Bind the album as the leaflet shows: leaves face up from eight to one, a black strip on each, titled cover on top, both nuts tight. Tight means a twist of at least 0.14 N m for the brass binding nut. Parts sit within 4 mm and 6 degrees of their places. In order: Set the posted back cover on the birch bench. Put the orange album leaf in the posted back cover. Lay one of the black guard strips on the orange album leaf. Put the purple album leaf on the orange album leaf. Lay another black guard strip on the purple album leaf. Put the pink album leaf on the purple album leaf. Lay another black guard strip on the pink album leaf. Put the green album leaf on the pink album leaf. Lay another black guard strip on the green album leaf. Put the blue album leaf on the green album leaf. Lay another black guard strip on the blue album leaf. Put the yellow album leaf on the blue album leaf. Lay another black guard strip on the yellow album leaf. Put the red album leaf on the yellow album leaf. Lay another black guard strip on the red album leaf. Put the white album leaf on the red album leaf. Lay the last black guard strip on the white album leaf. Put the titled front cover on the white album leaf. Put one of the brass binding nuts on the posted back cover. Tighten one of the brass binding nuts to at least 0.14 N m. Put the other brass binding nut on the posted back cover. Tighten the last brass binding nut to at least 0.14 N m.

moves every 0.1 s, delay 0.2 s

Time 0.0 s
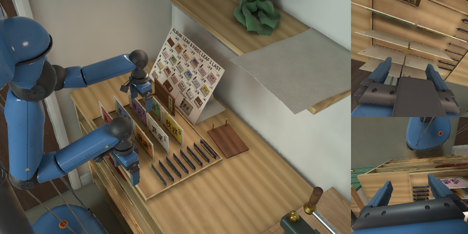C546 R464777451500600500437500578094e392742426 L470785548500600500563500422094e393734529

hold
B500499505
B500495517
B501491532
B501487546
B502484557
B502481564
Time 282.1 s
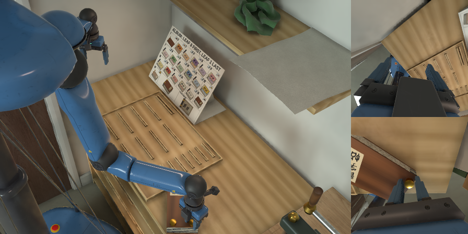C546 R522818426500600500577500436031e446754453 L413779611500600500598500480094e366739549

R500500500500442500500
R500499500500442500500
R500499500500442500500
R500500500500442500500
R500500500500442500500
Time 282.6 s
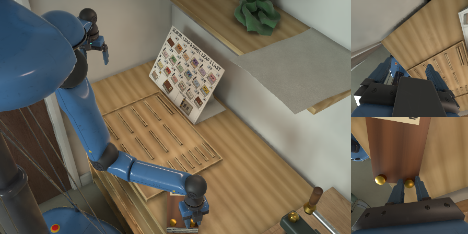C546 R522818426500600500591500541031e446754453 L413779611500600500598500480094e366739549

R499500500500442500500
R499500500500442500500
R500500500500442500500
R500499500500442500500
R500499500500442500500
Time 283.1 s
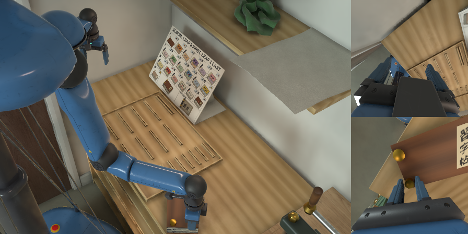C546 R522818426500600500503500600031e446754453 L413779611500600500598500480094e366739549

R500500500500442500500
R500500499500442500500
R500500499500442500500
R500500500500442499500
R500499500500442499500
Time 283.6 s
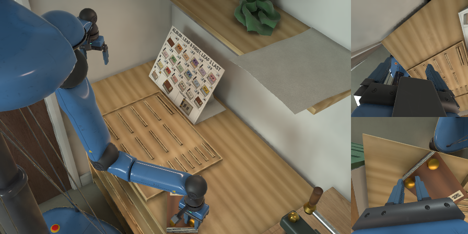C546 R522818426500600500411500546031e447754452 L413779611500600500598500480094e366739549

R499499500500442500500
R500500500500442500500
R500500500500442500500
R500500500500450500500
R500500500500472500500
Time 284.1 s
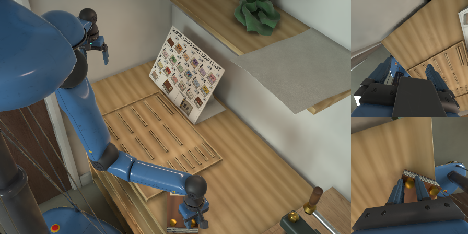C546 R522818426500600500420500440031e447754452 L413779611500600500598500480094e366739549

hold
hold
hold
hold
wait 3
R499500500500500500486
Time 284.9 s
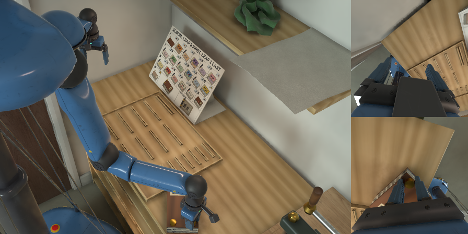C546 R522818426500600500446500416031e447754452 L413779611500600500598500480094e366739549

hold
hold
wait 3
R500500499500507500492
R500500499500529500500
R500500499500549500500
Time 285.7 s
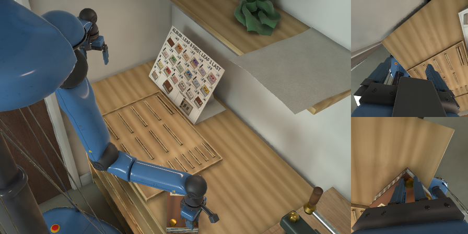C546 R522818426500600500446500416023e447754452 L413779611500600500598500480094e366739549

R500500500500557500500
R500500499500558500500
R500500499500558500500
R500500499500558500500
R500500499500558500500
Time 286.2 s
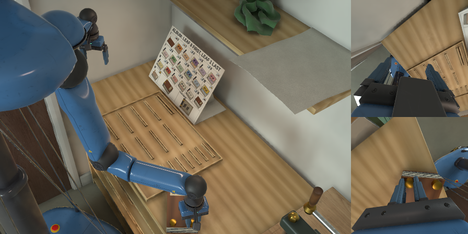C546 R522818426500600501401500486023e446754452 L413779611500600500598500480094e366739549

R500500499500558501500
R500500499500558501500
R500500499500558501500
R500500500500558501500
R500500500500558500500
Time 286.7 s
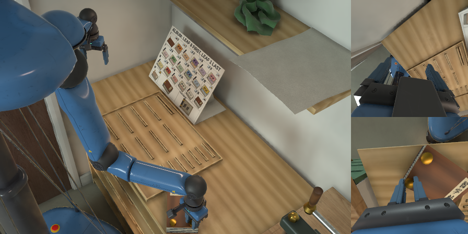C546 R522818426500600501444500583023e446754452 L413779611500600500598500480094e366739549

R500500500500558500500
R500500499500558501500
R500500500500558500500
R500500500500558500500
R500500500500558500500
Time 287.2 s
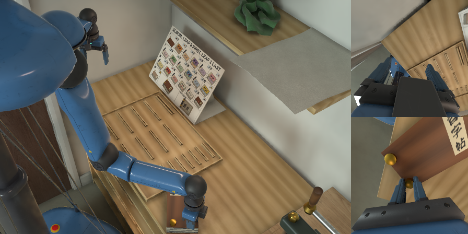C546 R522818426500600500550500586023e447754452 L413779611500600500598500480094e366739549

R500500500500558500500
R500500500500558500500
R500500500500558500500
R500500500500558501500
R500500500500558501500
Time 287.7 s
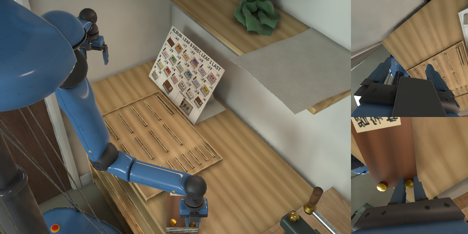C546 R522818426500600500600500492023e446754453 L413779611500600500598500480094e366739549

R500500500500558500500
R500500500500558500500
R500500500500558500500
R500500500500551500500
R500500500500528500500
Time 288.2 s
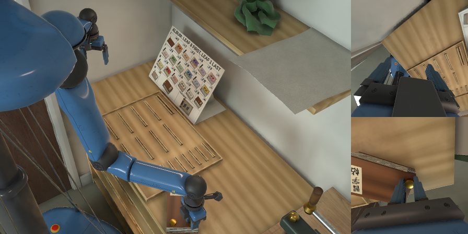C546 R522818426500600500536500407023e446754453 L413779611500600500598500480094e366739549

R500500500500508500500
hold
hold
R500500500500500500510
R500500500500500500508
hold
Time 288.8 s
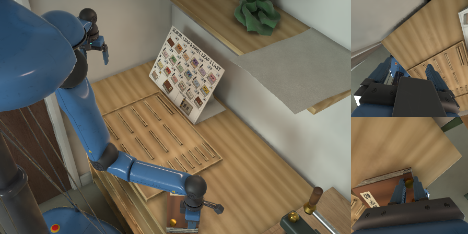C546 R522818426500600500490500401023e446754453 L413779611500600500598500480094e366739549

hold
R500499499500493500500
R500499499500471500500
R500500500500451500500
R500500500500444500500
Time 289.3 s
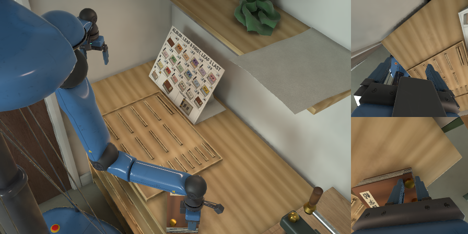C546 R522818426500600500494500400031e446754453 L413779611500600500598500480094e366739549

R500500500500443500500
R500500500500443500500
R500500500501443500500
R500499500501443500500
R500499500500443500500
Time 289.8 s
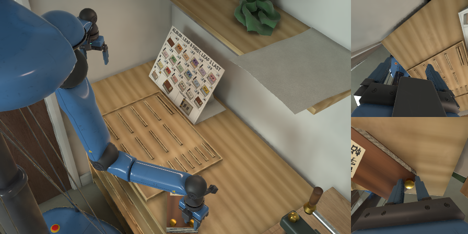C546 R522818426500600500583500444031e446754453 L413779611500600500598500480094e366739549

R499500500500443500500
R499500500500443500500
R500500500500443499500
R500500500500443499500
R500500500500443500500
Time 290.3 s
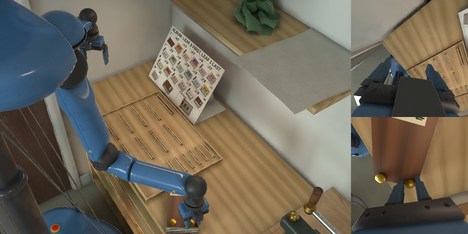C546 R522818426500600500588500548031e446754452 L413779611500600500598500480094e366739549

R500499500500443500500
R500499500500443500500
R500500499500443500500
R500500499500443500500
R500500500500443500500
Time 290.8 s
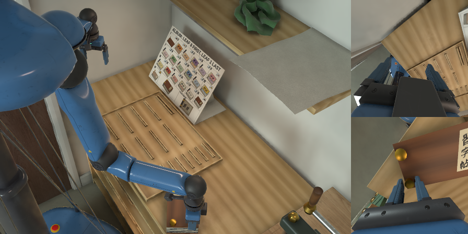C546 R522818426500600500497500600031e446754453 L413779611500600500598500480094e366739549

R500500500500443500500
R500500500500443500500
R500499500500443500500
R500499500500443499500
R500500500500443499500
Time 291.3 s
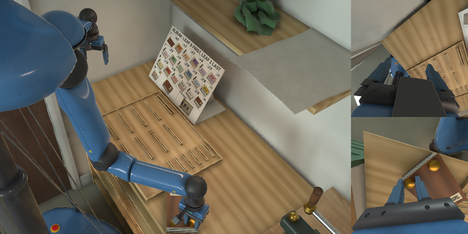C546 R522818426500600500409500542031e447754452 L413779611500600500598500480094e366739549

R499500500500443500500
R500500500500444500500
R500500500500451500500
R500500500500472500500
hold
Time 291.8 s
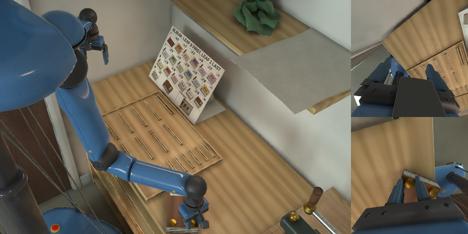C546 R522818426500600500421500439031e447754452 L413779611500600500598500480094e366739549

hold
R500499500500500500485
hold
hold
hold
hold
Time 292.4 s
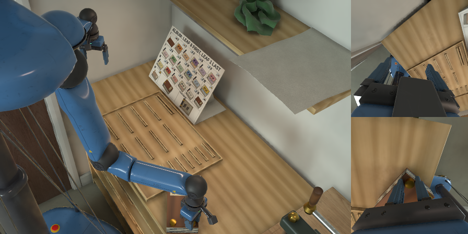C546 R522818426500600500439500421031e447754452 L413779611500600500598500480094e366739549

hold
R500500500500501500500
R500500500500517500492
R500500500500539500500
R500500500500552500500
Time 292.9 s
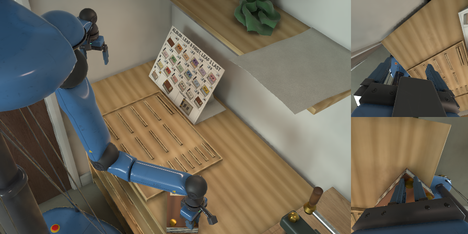C546 R522818426500600500435500424023e447754452 L413779611500600500598500480094e366739549

R500500500500554500500
R500500500500555500500
R500500500500555500500
R500500500500555500500
R500500500500555500500
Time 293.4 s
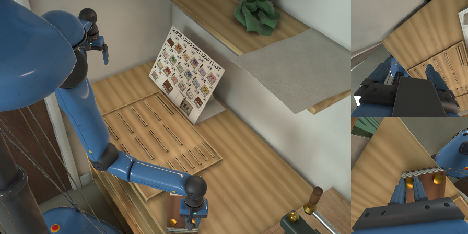C546 R522818426500600500401500512023e447754452 L413779611500600500598500480094e366739549

R500500500500554500500
R500500500500554501500
R500500500500555501500
R500500500500555500500
R500500500500555500500
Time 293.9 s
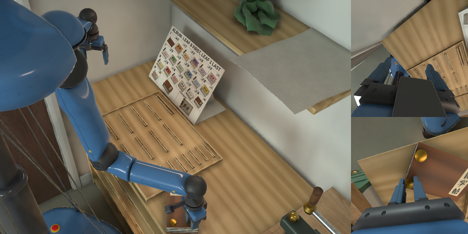C546 R522818426500600500462500592023e446754453 L413779611500600500598500480094e366739549

R500500500500555500500
R500500500500555500500
R500500499500555500500
R500500499500555500500
R500500499500554500500
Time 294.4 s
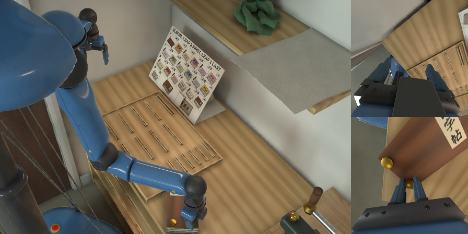C546 R522818426500600500562500578023e446754453 L413779611500600500598500480094e366739549

R500500499500538500500
R500500499500515500500
hold
hold
R500500499500508500500
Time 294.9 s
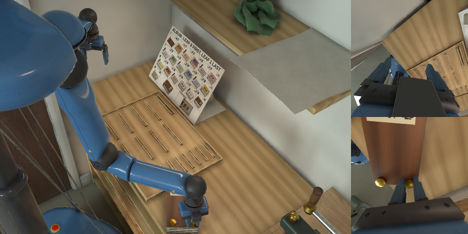C546 R522818427500600500597500524023e446754453 L413779611500600500598500480094e366739549

R500500499500515500500
R500500499500517500500
R500500499500518500500
R500500499500518500500
R500500499500518500500
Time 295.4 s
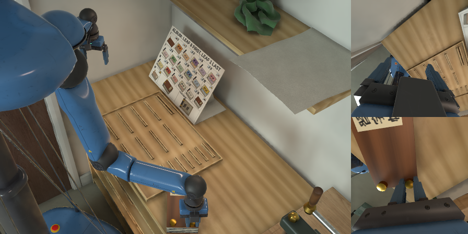C546 R522818426500600500600500502023e446754453 L413779611500600500598500480094e366739549

R500500499500518500500
R500500499500518500500
R500500500500518500500
R500500500500518500500
R500500500500513500500
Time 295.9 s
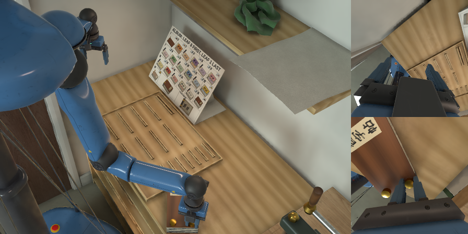C546 R522818426500600500595500468023e446754452 L413779611500600500598500480094e366739549

R500500500500509500500
R500500500500507500500
R500500500500506500500
R500500500500506500500
R500500500500499500500
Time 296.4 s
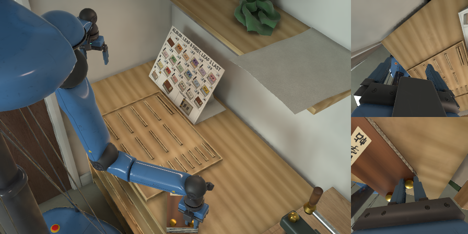C546 R522818426500600500587500450023e446754453 L413779611500600500598500480094e366739549

hold
hold
hold
hold
R500500500500508500500
R500500500500516500500
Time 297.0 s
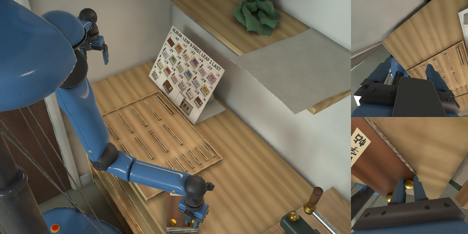C546 R522818426500600500586500449023e446754453 L413779611500600500598500480094e366739549

R500500500500519500500
R500500500500519500500
R500500500500519500500
R500500500500519500500
R500500499500520500500
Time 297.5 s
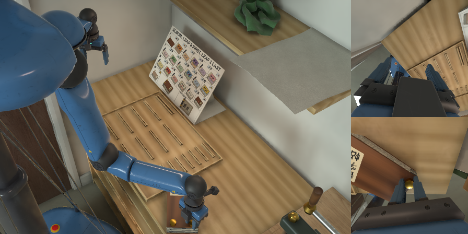C546 R522818426500600500568500426023e446754453 L413779611500600500598500480094e366739549

R499500499500520500500
R500500500500519500500
R500500500500518500500
R500500500500511500500
R500500500500504500500
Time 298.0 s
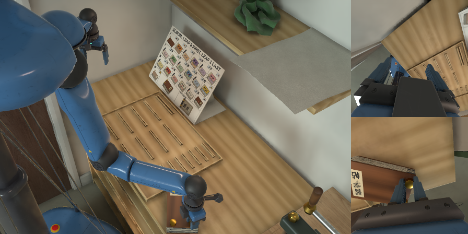C546 R522818426500600500537500407023e446754453 L413779611500600500598500480094e366739549

hold
hold
R500499500500501500513
hold
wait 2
R499496500
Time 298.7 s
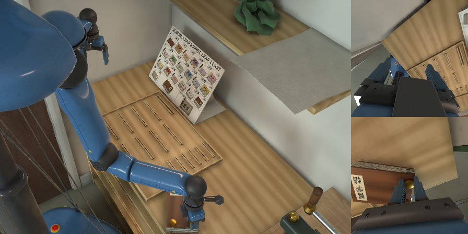C546 R522818426500600500531500405031e446754453 L413779611500600500598500480094e366739549

R499488500
R500479499
R500471499
R500467500
R500467500
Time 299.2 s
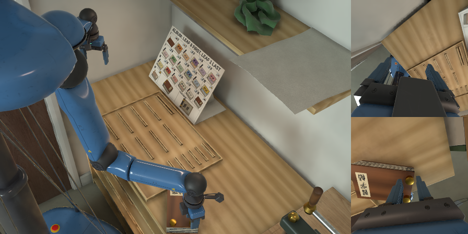C546 R522813426500600500530500405036e446754453 L413779611500600500598500480094e366739549

R500470500
R500476500
R500485500
R500494500
hold
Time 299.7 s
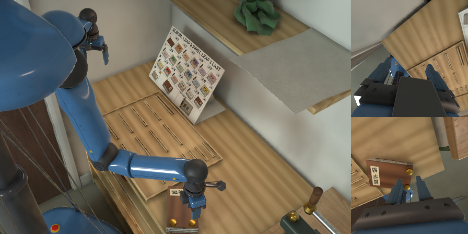C546 R522796426501600500530500405036e448754452 L413779611500600500598500480094e366739549

hold
hold
hold
hold
hold
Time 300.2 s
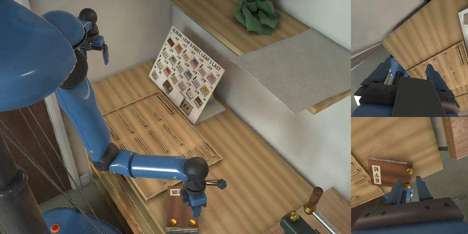C546 R522795426500600500530500405036e448754452 L413779611500600500598500480094e366739549

hold
hold
hold
hold
hold
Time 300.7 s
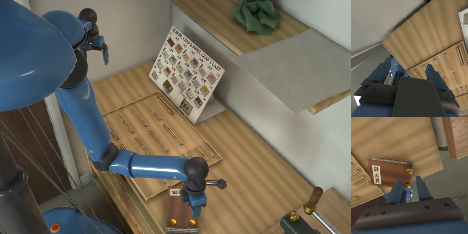C546 R522795426500600500530500405036e448754452 L413779611500600500598500480094e366739549

done
